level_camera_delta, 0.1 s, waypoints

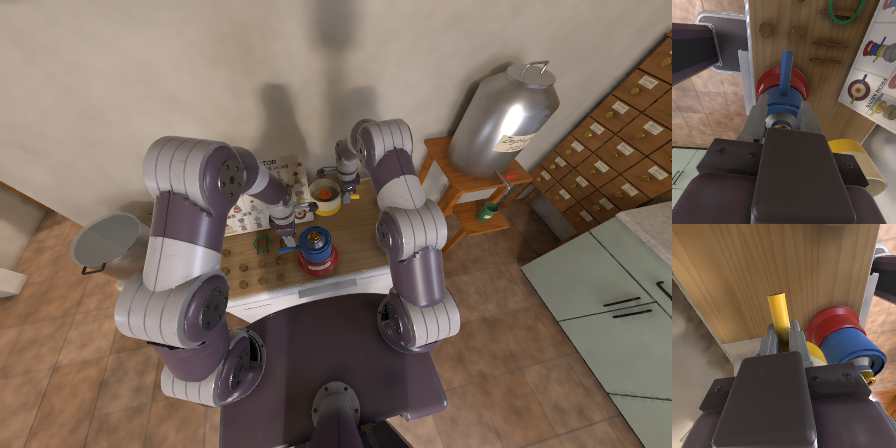R 37 677 548, 1 100 -2, 21 -2 -98, 18. L -150 655 365, 0 100 0, -12 0 99, 44. Base. Camera 886, 0 84 54, 100 0 0

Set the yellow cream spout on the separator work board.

R501576509501500501484 L507518504501493499500 B500500500
